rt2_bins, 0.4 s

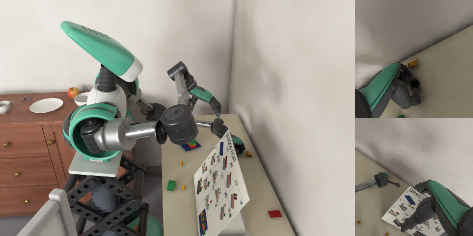R 428 41 1074, 0 0 -100, 100 0 0, 96, tips 15 -12 123, 21 106 124, 4 106 125, -13 107 122, -28 104 102. L 617 198 722, 0 0 -100, -95 -30 0, 11, tips 17 -27 107, 18 -63 107, 6 -43 75, -10 -40 67, -21 -39 60. Base. Camera 305 -1079 1700, 1 87 -50, 100 -2 -2

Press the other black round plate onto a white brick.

0 128 128 128 128 128 128 0 128 128 128 128 128 128 128 128 128 128 128 128 128 128 128 128 128 128 128 128 128 240 128 126 127 129 130 127 129 128 127 128 128 126 128 127 127 128 128 128
